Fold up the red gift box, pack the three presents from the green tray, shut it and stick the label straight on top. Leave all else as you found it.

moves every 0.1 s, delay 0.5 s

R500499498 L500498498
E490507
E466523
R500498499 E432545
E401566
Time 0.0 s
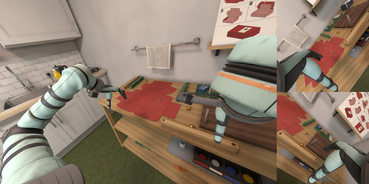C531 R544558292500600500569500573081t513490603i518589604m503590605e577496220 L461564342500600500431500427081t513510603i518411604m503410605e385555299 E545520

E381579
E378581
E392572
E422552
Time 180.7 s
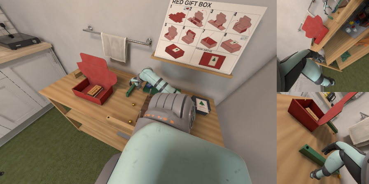C546 R502627387506600508420500560066t513500604i517578606m503578605e572598323 L385618244485598514488512402063t512498604i518423606m503422605e416594151 E434544

R540505535502504502500
R531504526502503501500
R514501512
R503498502
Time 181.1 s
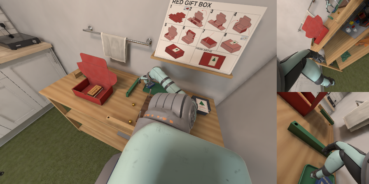C546 R521631402506600507424500565066t513500604i517578606m503578605e573597323 L385618244485598514488512402063t512498604i518423606m503422605e416594151 E434544

hold
hold
R504509502499500499500t500504500i500497500m500497500
R508519506497500498500t500505501i500499500m500499500
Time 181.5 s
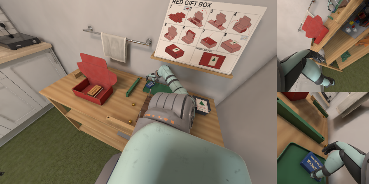C546 R537635416503600508428496569066t513500604i517578606m503578605e571594328 L385618244485598514488512402063t512498604i518423606m503422605e416594151 E434544

R506520505t500503500m500498500
R503517502499500499500t500502500i501500500
R501509499500500499500t500506500i500496500m500498500
Rt500499500i500501500m500499500
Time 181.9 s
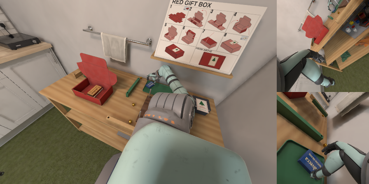C546 R538634417503600509428496569066t513500604i517578606m503578605e571594328 L385618244485598514488512402063t512498604i518423606m503422605e416594151 E434544

Rt500505500i500497500m500497500
Rt500497500i500500499m500499500
Rt500501500i500499500m500497500
Rt500503500i500496500m500495500
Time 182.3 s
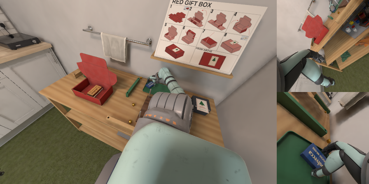C546 R540644419505600506428500569061t513504605i517577606m503576605e567596330 L385618244485598514488512402063t512498604i518423606m503422605e416594150 E434544

Rt500503500i500494500
Rt500503500i500495500m500495500
R501498499t500503500i500495500m500495500
Ri500495500m500495500
Rt500498500i500495500m500500499
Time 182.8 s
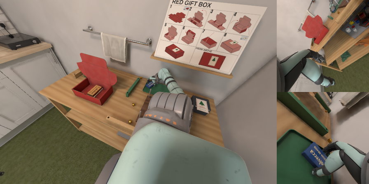C546 R540644419506600506428500570056t513506605i518574605m503574605e566596330 L385618244485598514488512402063t512498604i518423606m503422605e416594151 E434544

Rt500503500i500499500m500499500
Rt500509499i500497499m500498499
Rt500515498i500495499m500496499
Rt500513499i500494499
